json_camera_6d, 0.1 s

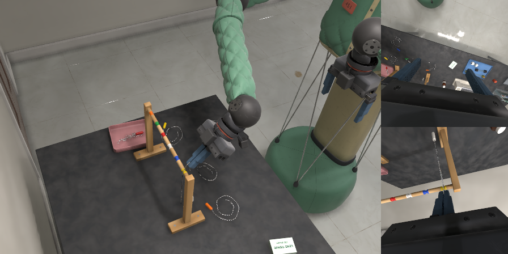R 5 102 1087, -67 69 29, 44 67 -59, 1. L 403 -63 1024, -4 67 74, 50 65 -56, 110. Camera 1145, 4 -67 -74
{"right": {"position": [0.005, 0.102, 1.087], "rotation": [0.603, 0.268, 0.751, 0.439, 0.675, -0.593], "gripper": 0.001}, "left": {"position": [0.403, -0.063, 1.024], "rotation": [0.864, -0.347, 0.365, 0.502, 0.655, -0.565], "gripper": 0.110}}

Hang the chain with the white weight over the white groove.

{"right": {"position": [-0.004, 0.095, 1.077], "rotation": [0.602, 0.269, 0.752, 0.439, 0.675, -0.593], "gripper": 0.000}, "left": {"position": [0.403, -0.063, 1.024], "rotation": [0.864, -0.347, 0.366, 0.502, 0.654, -0.565], "gripper": 0.110}}
